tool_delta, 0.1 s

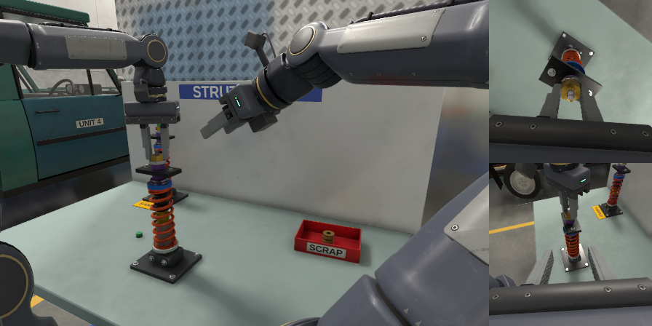R -49 84 540, -68 53 51, 60 0 80, 52. L -206 161 659, 1 100 1, -100 1 -1, 28. Base. Camera 455, 0 27 96, 100 1 0

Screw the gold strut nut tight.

R500500500 L501500501499500503515 B500500500
